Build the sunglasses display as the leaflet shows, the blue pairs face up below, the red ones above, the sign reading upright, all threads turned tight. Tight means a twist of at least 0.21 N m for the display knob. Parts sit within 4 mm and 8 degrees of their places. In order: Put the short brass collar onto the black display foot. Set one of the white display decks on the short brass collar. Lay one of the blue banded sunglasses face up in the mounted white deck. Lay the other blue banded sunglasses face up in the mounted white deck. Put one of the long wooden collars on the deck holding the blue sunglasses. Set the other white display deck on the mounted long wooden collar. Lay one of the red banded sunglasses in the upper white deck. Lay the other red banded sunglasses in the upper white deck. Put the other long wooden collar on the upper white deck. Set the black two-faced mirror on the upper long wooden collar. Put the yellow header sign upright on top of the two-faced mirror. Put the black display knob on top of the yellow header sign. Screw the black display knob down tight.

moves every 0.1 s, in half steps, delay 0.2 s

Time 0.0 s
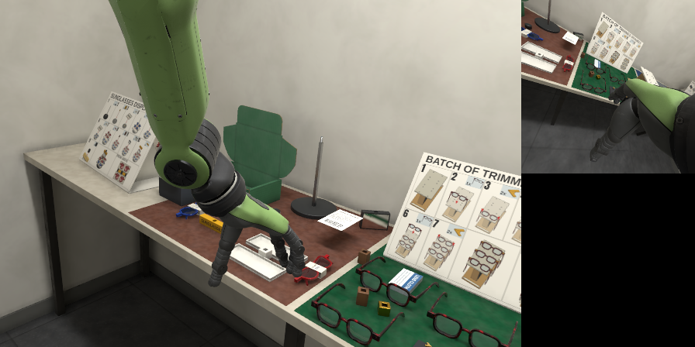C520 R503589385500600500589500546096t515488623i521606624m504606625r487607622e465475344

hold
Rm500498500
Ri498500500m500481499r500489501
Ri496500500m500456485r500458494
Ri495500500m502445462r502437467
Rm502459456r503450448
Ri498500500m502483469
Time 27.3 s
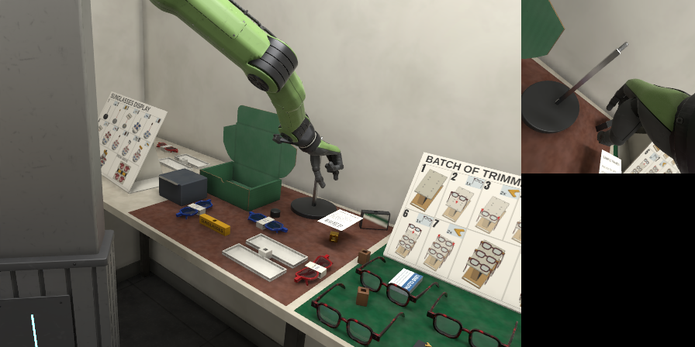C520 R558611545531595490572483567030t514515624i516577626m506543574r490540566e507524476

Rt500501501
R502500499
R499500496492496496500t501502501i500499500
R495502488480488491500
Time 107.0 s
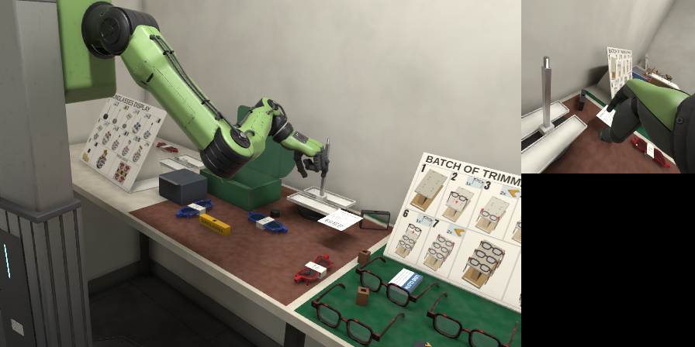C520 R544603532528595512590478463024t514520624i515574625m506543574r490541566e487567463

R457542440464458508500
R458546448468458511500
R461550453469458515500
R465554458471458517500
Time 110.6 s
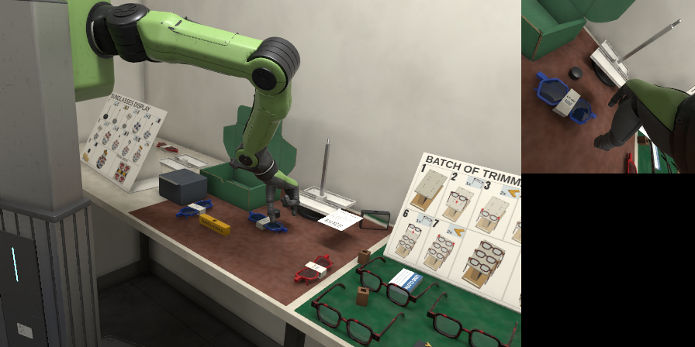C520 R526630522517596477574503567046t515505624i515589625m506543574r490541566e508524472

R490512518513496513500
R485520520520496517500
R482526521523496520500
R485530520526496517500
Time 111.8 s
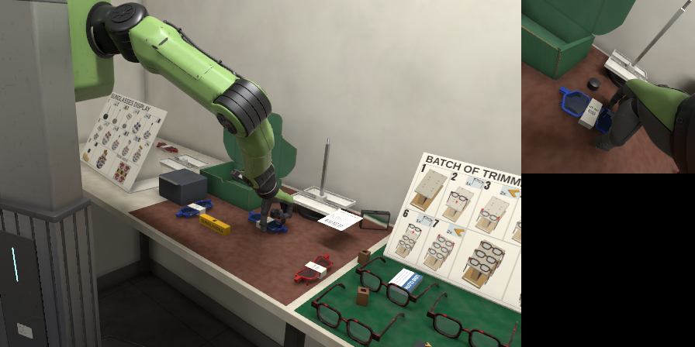C520 R520641530498600504570498571046t515505624i515589625m506543574r490541566e495543457

Rt500506500i500494500
Ri500494500
Rt500504500i500495500
Rt500504500i500495500
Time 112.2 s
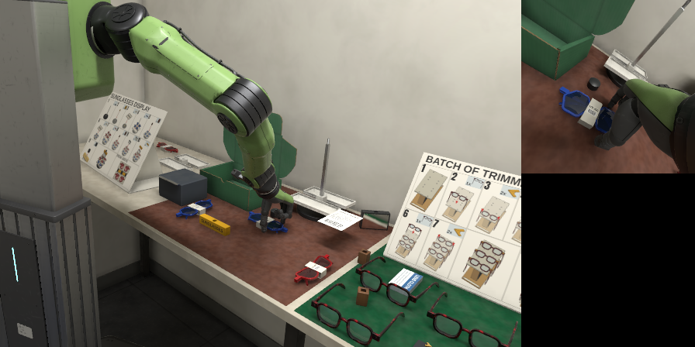C520 R520641530498600504570498571041t515508624i515585625m506543574r490541566e495543457

Rt500504500i500495500
Rt500504500i500495500
Rt500504500i500495500
Rt500503500i500497500
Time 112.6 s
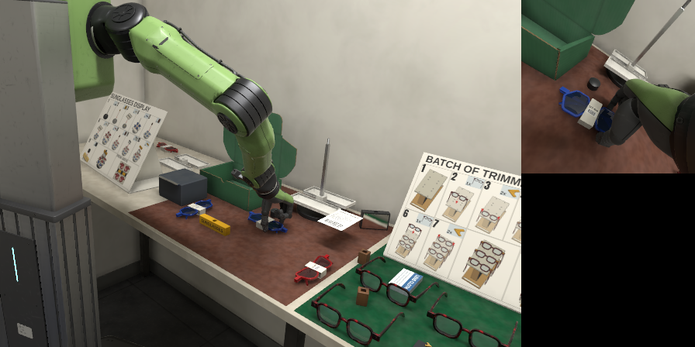C520 R520641530498600504570498571033t515513624i515579625m506543574r490541566e495543457

Rt501508499i501493499m500500498r500500498
Rt501513498i501488498m500500497r500500497
Rm500500497
Rt500514499i501486498m500500497r500500497
Rm500500497r500500497
Rm500500497
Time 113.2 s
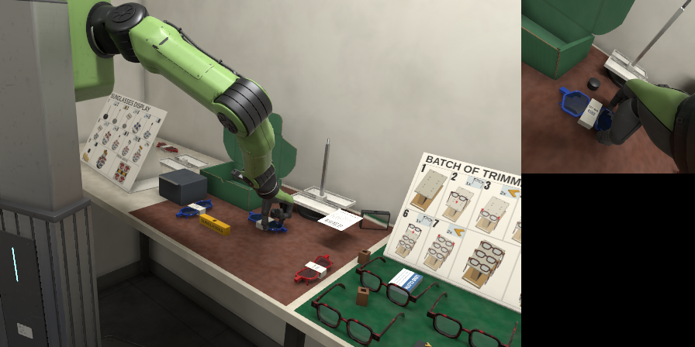C520 R520641530498600504570498571030t515515624i515577625m506543571r490541563e495543457

Rt501514498m500500497r500500497
hold
R500498500m500500497r500501497
R500490500e496494499
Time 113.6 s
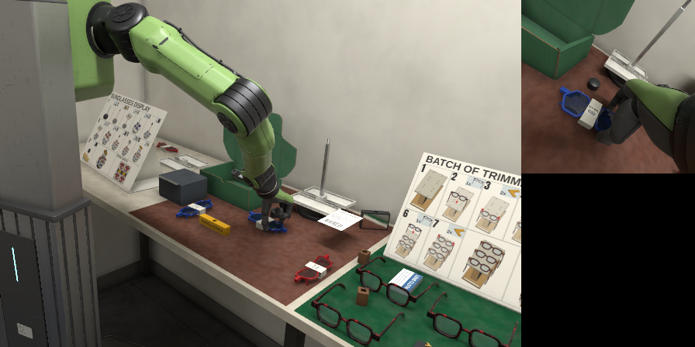C520 R520641530498600504570498571030t515515625i515576625m506544567r490541559e495543457

R500478500i502486498m500500497r500501498e494482498
R498462499e500464500
R498450499e507448504
R500444500m500501499r500501499e513440506
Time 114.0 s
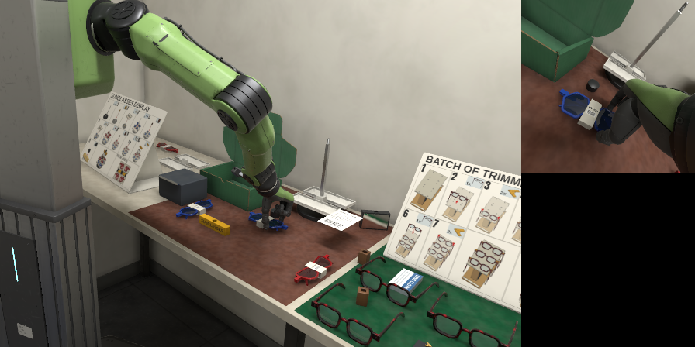C520 R520639530498600504570498571030t515515624i515576625m506544565r490542557e495541457

R500448500e511442506
R498454499e504452501
R499454497e500458500
R499456497e500458500
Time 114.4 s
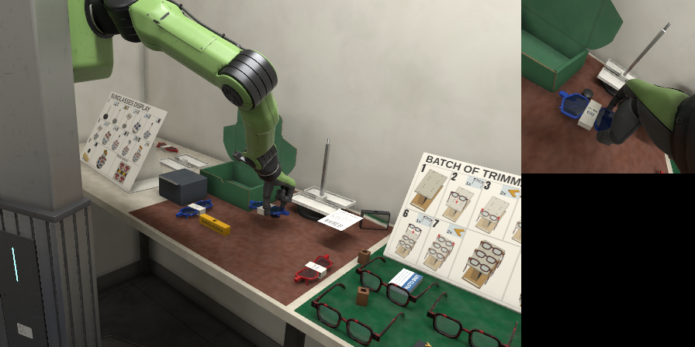C520 R520626530498600503570499571030t515515624i515577625m506544563r490543556e496526458

R500460500e495464496
R500470500e486480491
R498484499e489492494
hold
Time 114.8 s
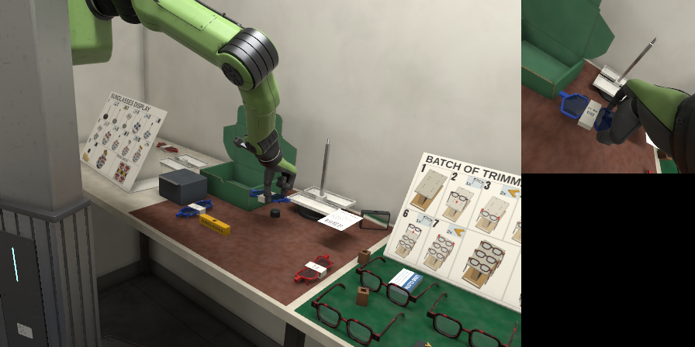C520 R520618530498600504570499571030t515515624i515577625m506545563r490543556e496519458

hold
R501500503
B500500508
B500500524
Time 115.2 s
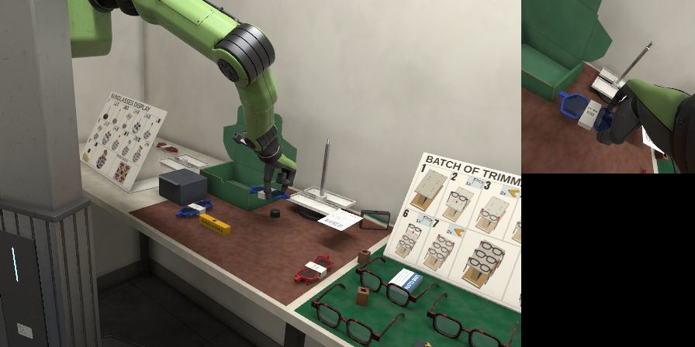C520 R520616530498600504570498571030t515515624i515577625m506545563r490543556e494518457

B500500537
B500500538
B500500525
hold
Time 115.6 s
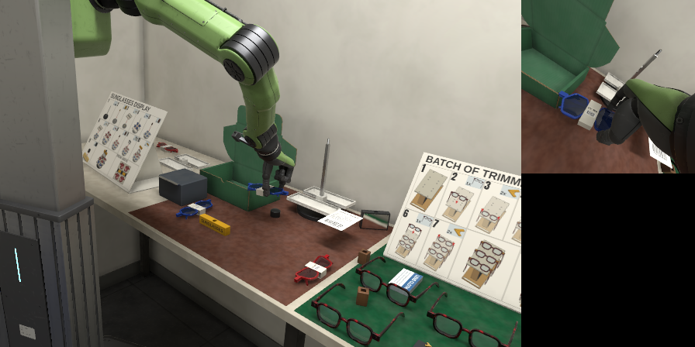C520 R518616538498600504565498576030t515515624i515577625m506545563r490543556e497518464

hold
hold
hold
hold
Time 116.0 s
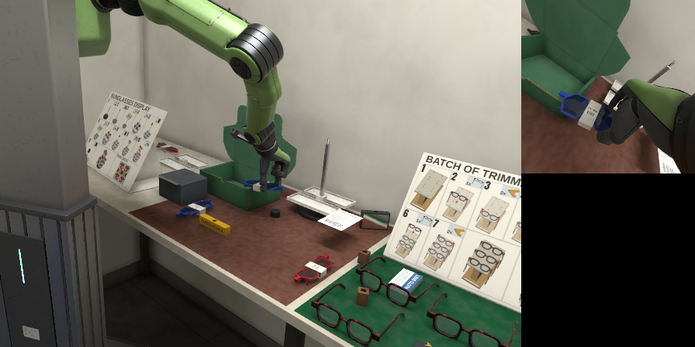C520 R517616544498600504562498578030t515515624i515577625m506545563r490543556e499518469

hold
hold
hold
R511498505507504508500
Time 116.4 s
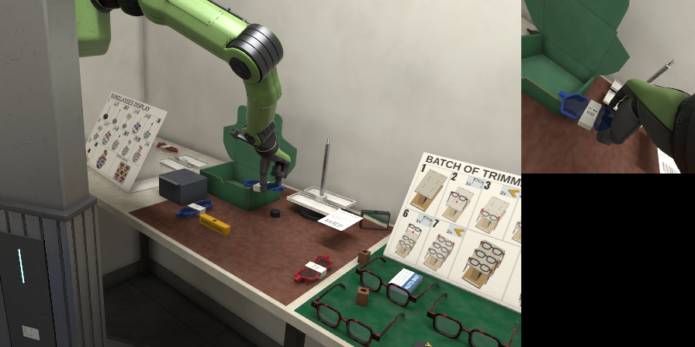C520 R517616544498600504562498578030t515515624i515577625m506545563r490543556e499518469

R524498509517508516500
R545494507519506522500
R563488498517502521500
R579478490514496517500
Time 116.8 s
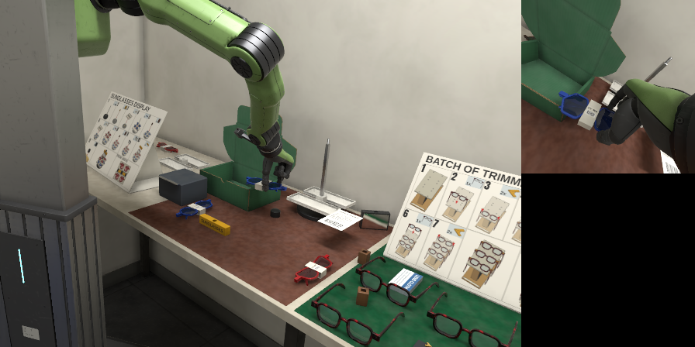C520 R519616545492599510565497576030t515515624i515577625m506545563r490543556e500517470

R589468483512494512500
R592454482507490508500
R590442482504488506500
R586432484501488503500
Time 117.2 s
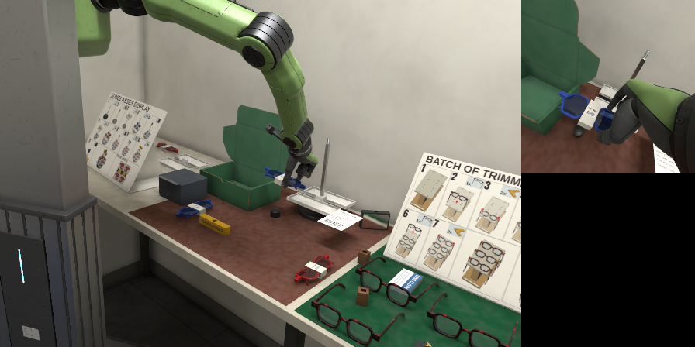C520 R535611544479596521564498577030t515515624i515577625m506545563r490543556e504512475

R583424487497490501500
R577418495496490500500
R572414506495492498500
R566412519492494494500
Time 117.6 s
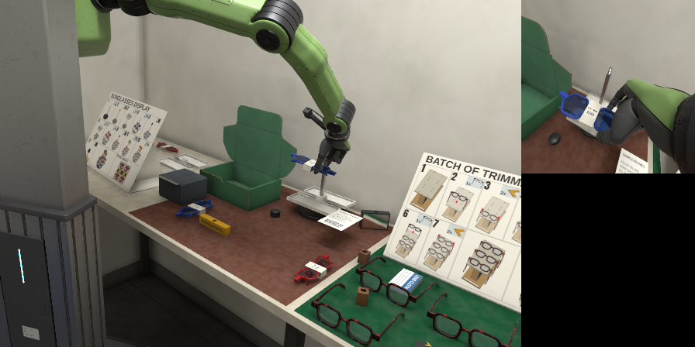C520 R555597540474595519557499582030t515515624i515577625m506545563r490543556e510503483

R559414534490498493500
R552422555491504491500
R543436575490512489500
R528464588493520486500
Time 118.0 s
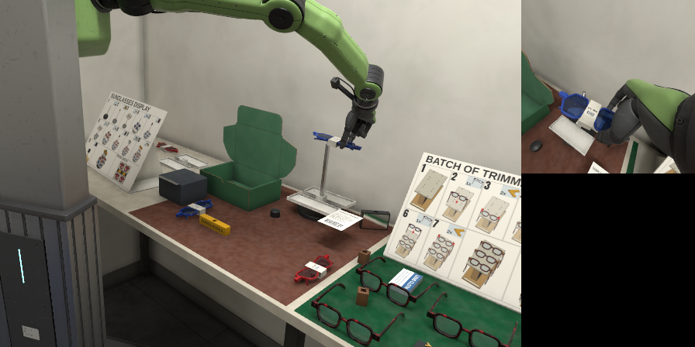C520 R570578544476596513553502585030t515515624i515577625m506545563r490543556e514493494

R509490590496524485500
R498506572499524488500
R491512549502518492500
R492510523502510495500
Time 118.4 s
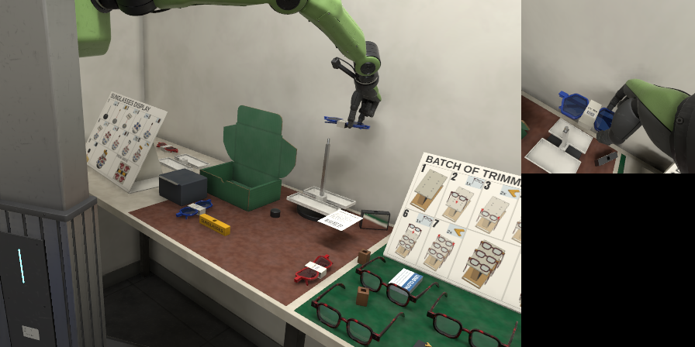C520 R576569562487599510564501577030t515515624i515577625m506545563r490543556e515484508

R498502505501504498500t502513498
hold
hold
R498500499
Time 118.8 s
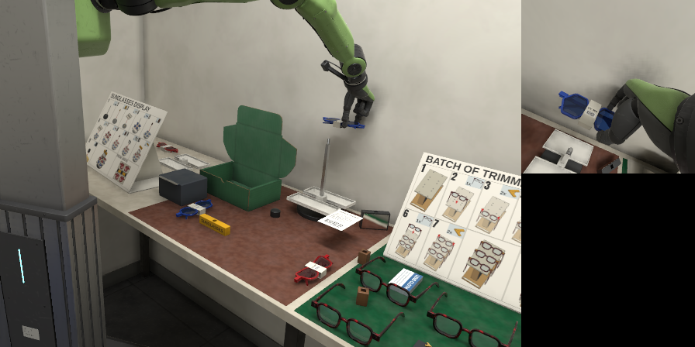C520 R575571569492599511570498571030t515515624i515576625m506545563r490543556e515482512

R498504499
R498514499e500516500
R500526500e500530500
R502536501e500538500
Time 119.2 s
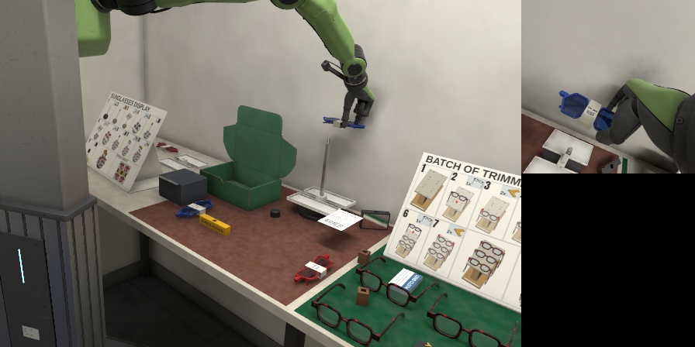C520 R575571568492599511570498571031t516515624i515576625m506545563r490543556e515482512

R502544501e500542500
R499552502e499544502
R499552502e499544502
R502550501e499544502
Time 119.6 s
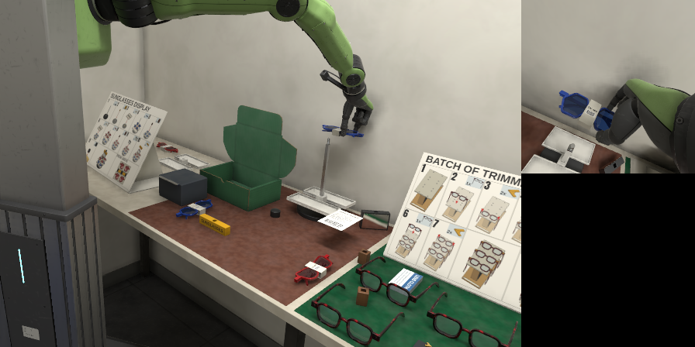C520 R575579568492599511570498571031t516515624i515576625m506545563r490543556e515490512

R502546501e500544500
R502546501e500544500
R502546501e500544500
R502546501e500544500
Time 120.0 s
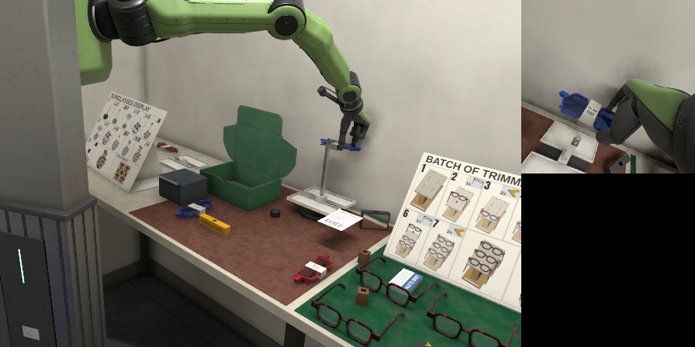C520 R575591568492599511571498571031t516515624i515576625m506545563r490543556e515502512

R501544503e500542500
R501546503e500542500
R502546501e500544500
R502546501e500544500
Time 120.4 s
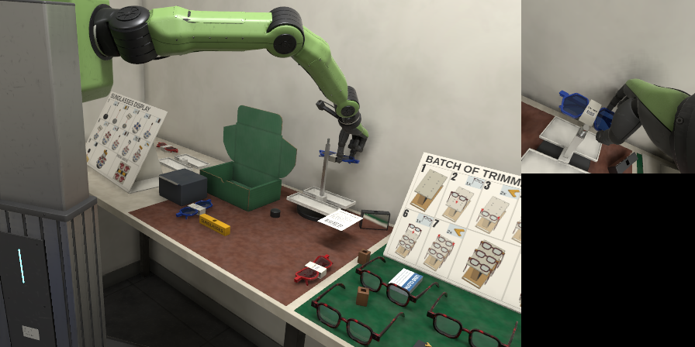C520 R575600568492599511571498571031t516515624i515576625m506545563r490543556e515510512

R504546502e500542500
R501544503e500542500
R501546503e500544500
R502546501e500544500
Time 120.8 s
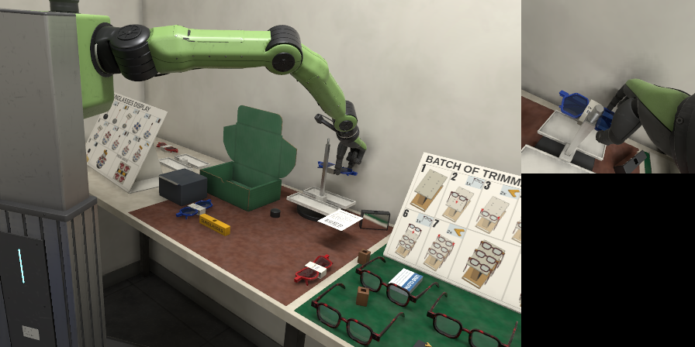C520 R575611568492599511571498571031t516515624i515576625m506545563r490543556e515522512

R502542501e500544500
R502534501t500514498e501542498
R502524501e501532498
R500512500e500518500
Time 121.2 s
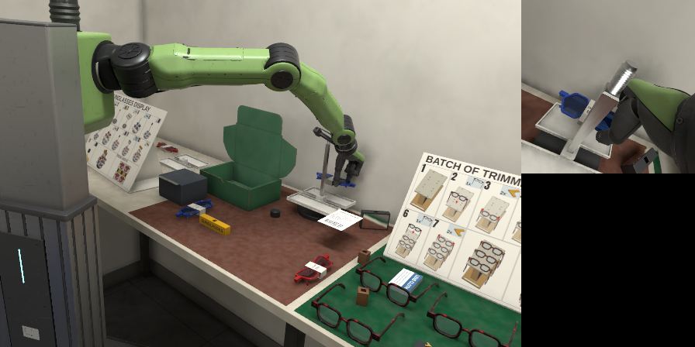C520 R575619568492599511571498571031t516515624i515576625m506545563r490543556e515530512

Re500504500
hold
hold
hold
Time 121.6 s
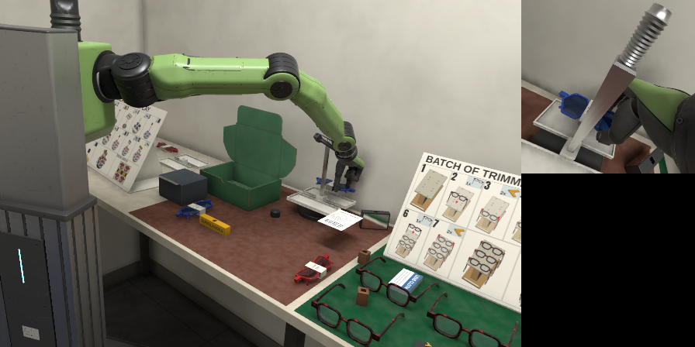C520 R575623569491599511570498571031t515515624i515576625m506545563r490543556e515534512

R494508495502498501500
R485514489504496502500
R485514489504496500500
R488510492
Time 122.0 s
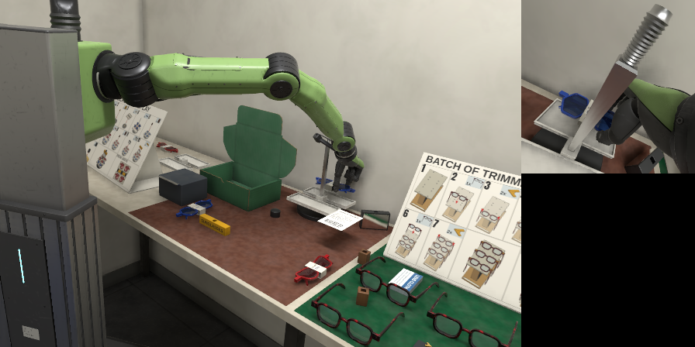C520 R575623568491599511570498572031t515515624i515576625m506545563r490543556e515534511

R493504497502498501500
R496500500
hold
R498500499
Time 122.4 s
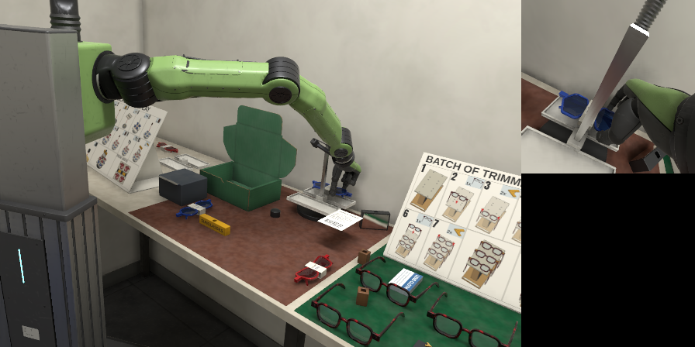C520 R572626567491599514568496573031t515515624i515576625m506545563r490543556e515536507

hold
hold
R500502500
R500506500
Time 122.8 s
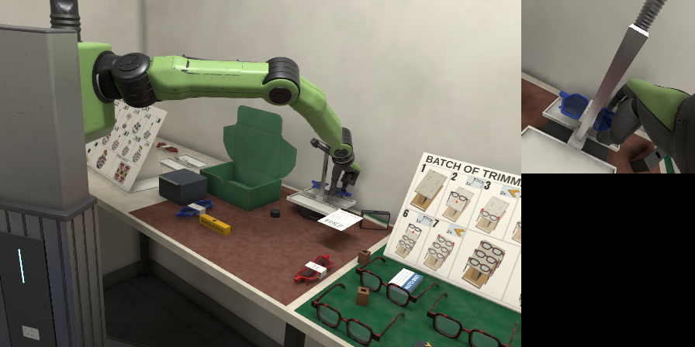C520 R572626566490599514568496573031t515515624i515576625m506545563r490543556e515536507

R500506500
R500506500
R497508501
R498508499
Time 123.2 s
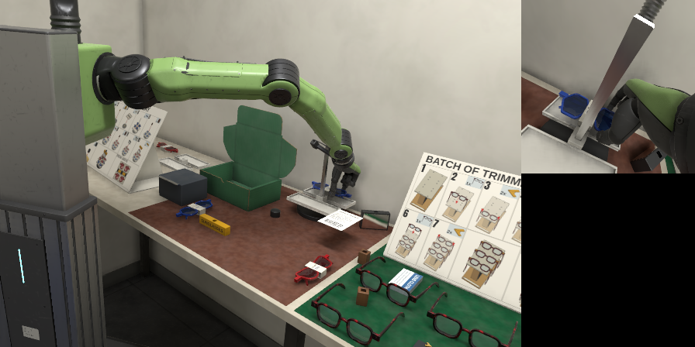C520 R572627566491599514568496573031t515515624i515576625m506545563r490543556e515537507

R500508500e500508500
R500508500e500510500
R500506500e500508500
R500504500e500504500
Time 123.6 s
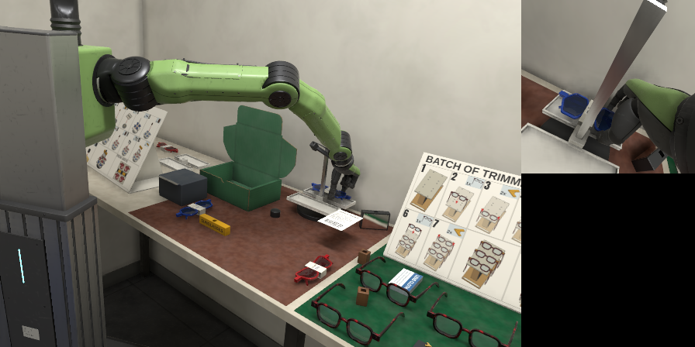C520 R572629566491599514568496573031t515515624i515576625m506545563r490543556e515539507

hold
hold
hold
Rt500508499i500492499
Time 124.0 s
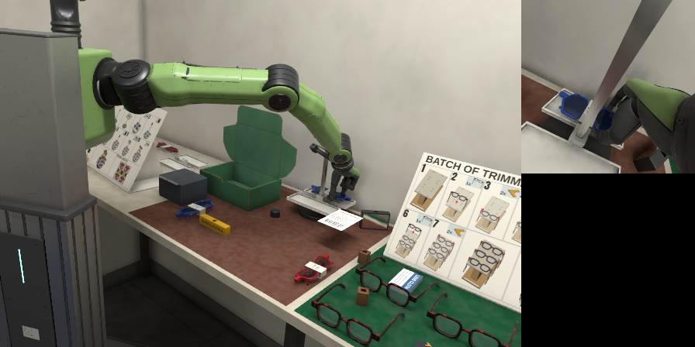C520 R572630566490599514568496573031t515515624i515576625m506545563r490543556e515540507

R499502502t500501500i500499500
Rt500499500i500501500
Rt500498500i500502500
R498498499t500497500i500503500
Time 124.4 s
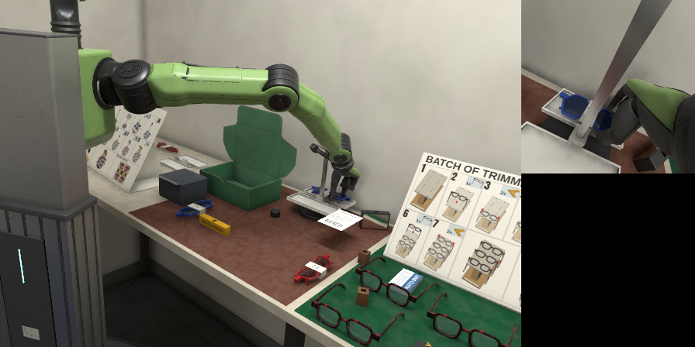C520 R572630566491599514568496573031t515514624i515577625m506545563r490543556e515540507

Rt500494500i500507500m500500502r500499502
Ri500507500m500499506r500499505
R500500500m500498507r500499506
Rm500499507r500499506
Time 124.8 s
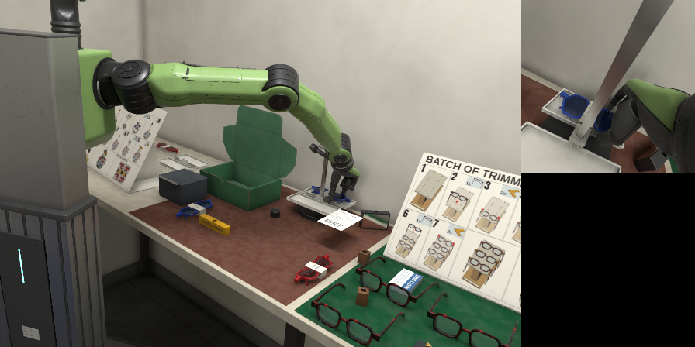C520 R572630566490599514568496573039t515509624i515583626m506544564r490542557e515540507

Rm500500505r500499505
Rm500501504r500499504
hold
hold
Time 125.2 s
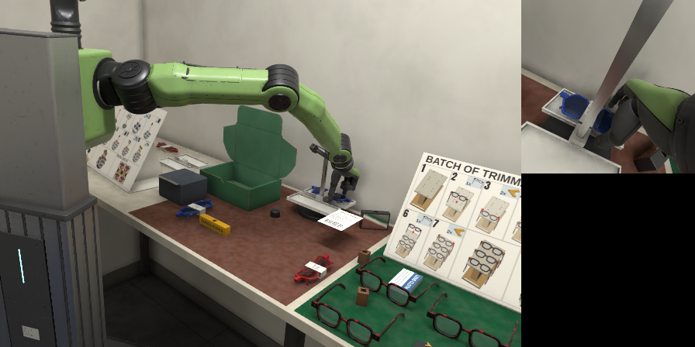C520 R572630566490599514568496573043t515507624i515586625m506543572r490541564e515540507

R500498500
R500488500e500488500
R500472500e500472500
R498458499e500462500
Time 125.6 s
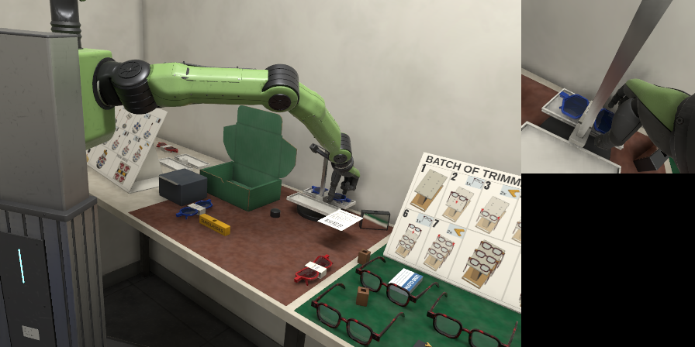C520 R572630566490599514568496573043t515507624i515586625m506544574r490540566e515540507

R496448498e500456500
R498444499e500454500
R498448499e500456500
R496452498e500456500
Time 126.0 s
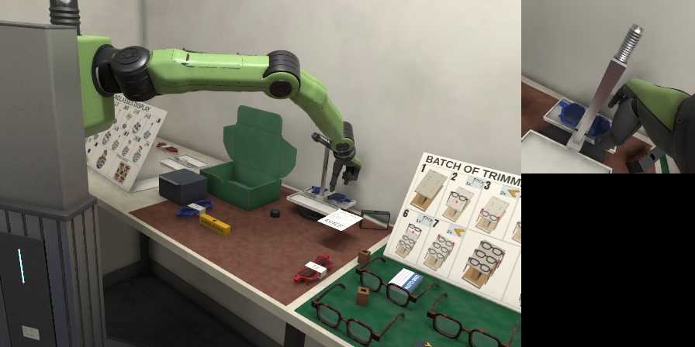C520 R573618567490598514568497574043t515507624i515586625m506544574r490540566e515530507

R496454498e500456500
R496454498e500456500
R496454498e500456500
R496462498e500458500
